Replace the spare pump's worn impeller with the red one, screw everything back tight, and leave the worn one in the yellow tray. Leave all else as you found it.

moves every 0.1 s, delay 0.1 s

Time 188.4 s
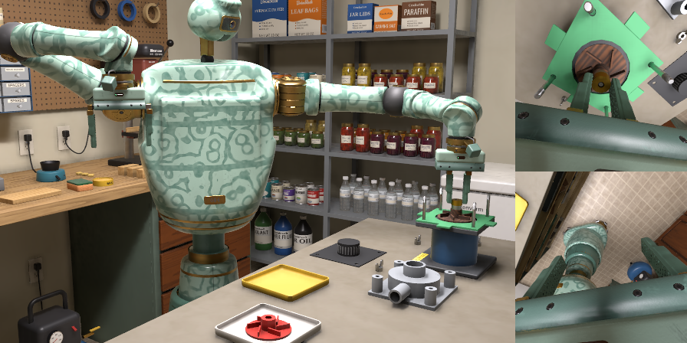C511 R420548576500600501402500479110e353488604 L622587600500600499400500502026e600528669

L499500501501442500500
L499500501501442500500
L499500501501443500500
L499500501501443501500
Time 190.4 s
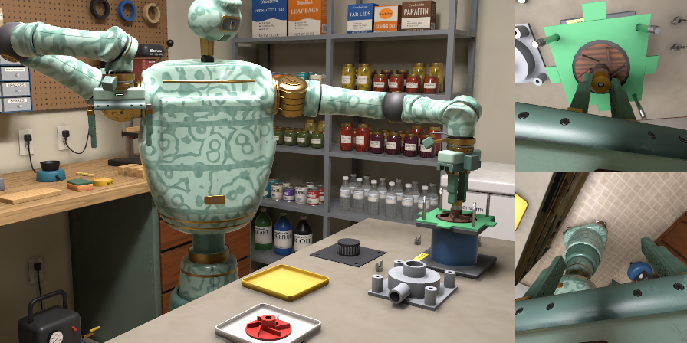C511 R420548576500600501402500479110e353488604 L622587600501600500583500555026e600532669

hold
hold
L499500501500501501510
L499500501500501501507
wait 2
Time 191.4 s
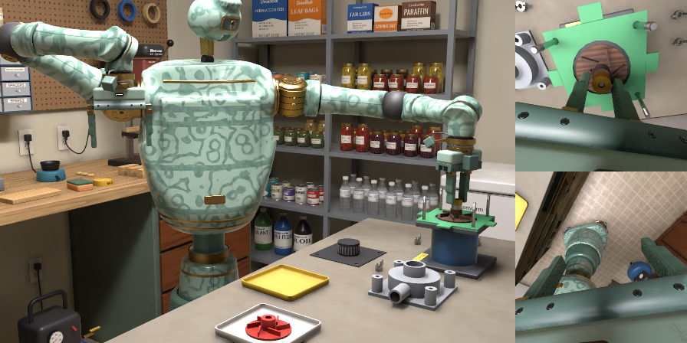C511 R420548576500600501402500479110e353488604 L622587600500600500595500532033e600531669

L500500500500558500500
L500499501500559500500
L500499501499559500500
L500500501499559500500
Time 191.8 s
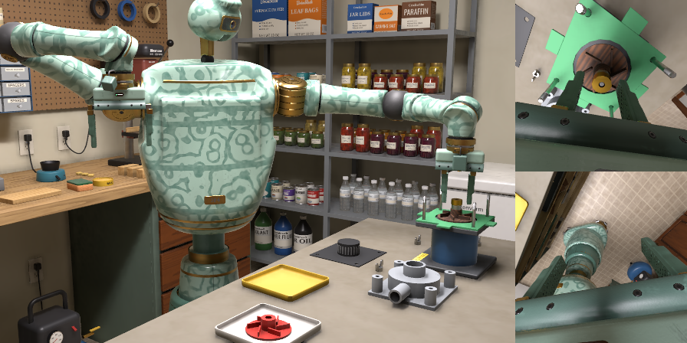C511 R420548576500600501402500479110e353488604 L622587600500600500585500447048e600530669

L500500500499559500500
L500499500499558500500
L500499500500559500500
L500500501500559500500
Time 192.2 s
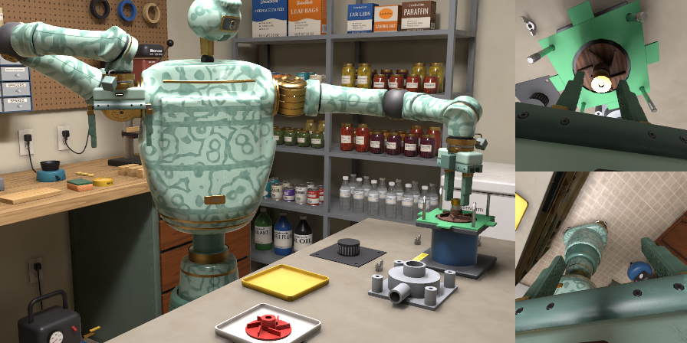C511 R420548576500600501402500479110e353488604 L622587600500600500513500401048e600530669

L500499500499559500500
L500499500499559500500
L500500501499559500500
L500500500499559500500
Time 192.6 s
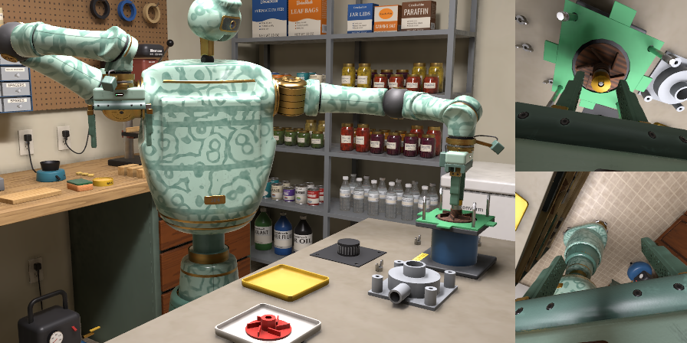C511 R420548576500600501402500479110e353488604 L622587600500600500431500427048e600529669

L500499500499558500500
L500499500500559500500
L500499501500559500500e500496500
L500500500500560500500
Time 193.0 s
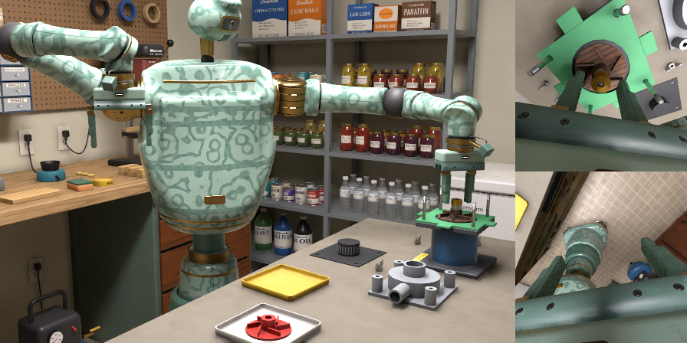C511 R420548576500600501402500479110e353488604 L622587600500600500400500507048e600528669

L500500500499559500500
L499500501499559501500
L500499501500559501500
L500499500500558500500
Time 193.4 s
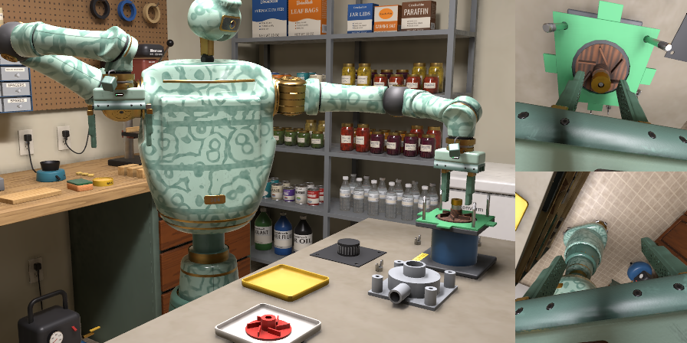C511 R420548576500600501402500479110e353488604 L622587600500600500442500582048e600527669

L500499500499559500500
L500499501499559500500
L500500501500555500467
L500500500500534500500
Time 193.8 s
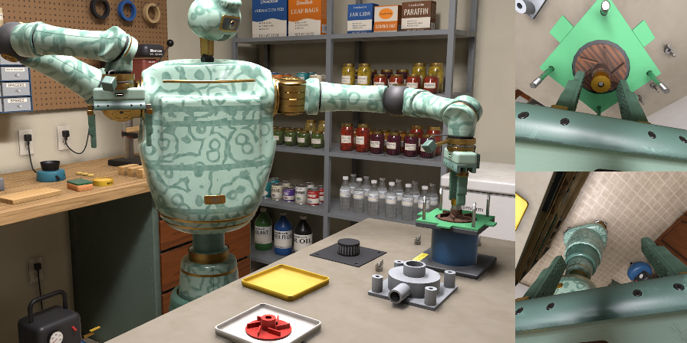C511 R420548576500600501402500479110e353488604 L622587600500600499526501597047e600527669

L500500499500513500500
L500499500
L500499500500496500500
L500499500500475500500
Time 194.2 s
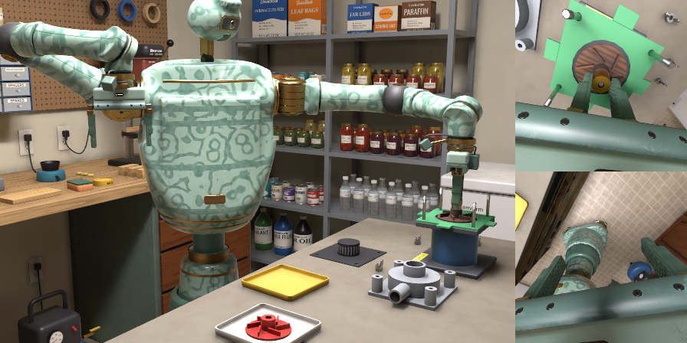C511 R420548576500600501402500479110e353488604 L622587600500600500545500589025e600527668

L500499500500453500500
L500499501500443500500e501498499
L500499501501442500500
L500499501501441500500
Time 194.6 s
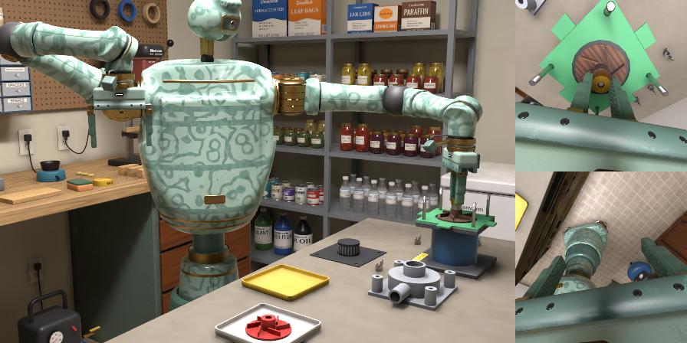C511 R420548576500600501402500479110e353488604 L622587600500600499478501598025e600527669

L500499501501441500500
L500499501501441500500
L500499501501441500500
L500499501501440500500
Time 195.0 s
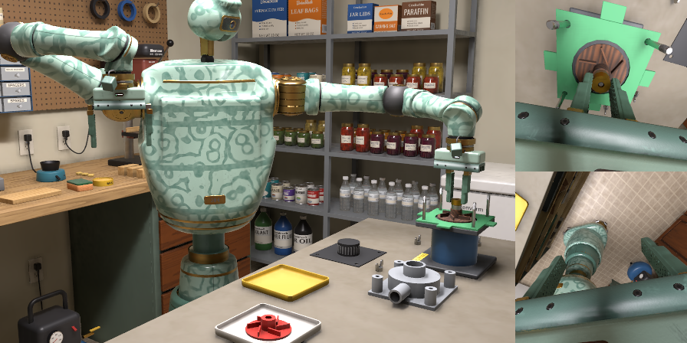C511 R420548576500600501402500479110e353488604 L622587600500600499410501544025e600528669

L499499501501442500500
L499499501501441500500
L499499501501441500500
L499499501501442500500
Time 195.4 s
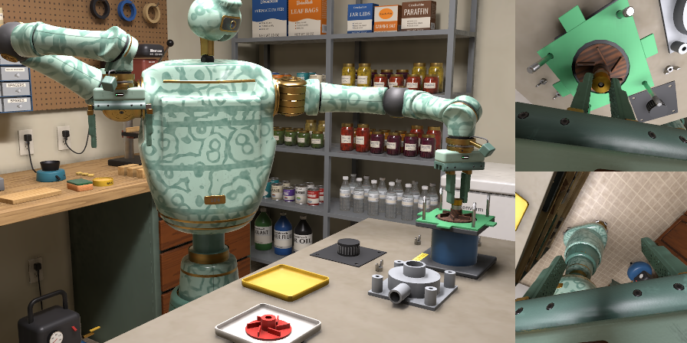C511 R420548576499600501402500479110e353488604 L622587600500600500409500459025e600529669

L499499501501441500500
L499499501501440500500
L499500501501441500500
L499500501501441500500
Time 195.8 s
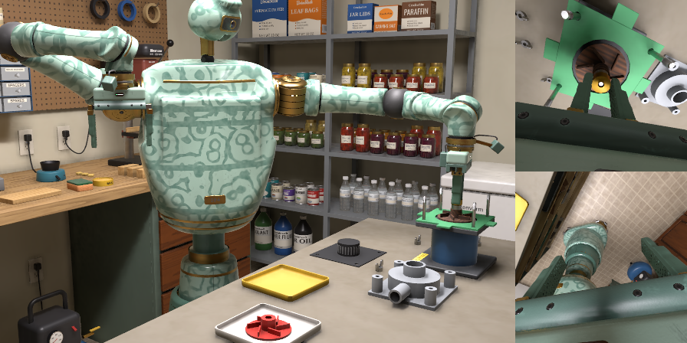C511 R420548576499600501402500479110e353488604 L622587600500600499475499403025e600530669

L499500501501441500500e500499499
L499500501501441501500
L499500501501441501500
L499500501501441501500
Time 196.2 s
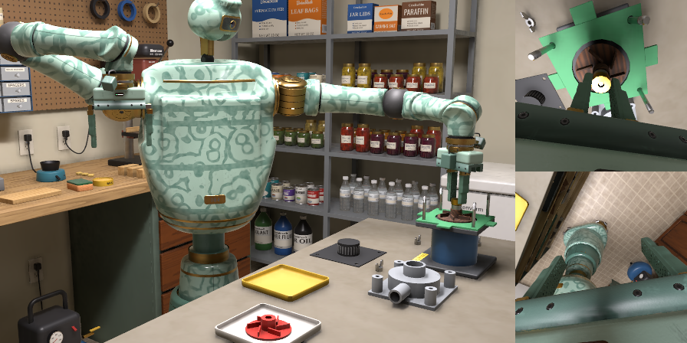C511 R420548576500600501402500479110e353488604 L622587600501600499558499419025e600530669

L499500500501441501500
L499500500501441501500
L499500501501440501500
L499500501501441501500
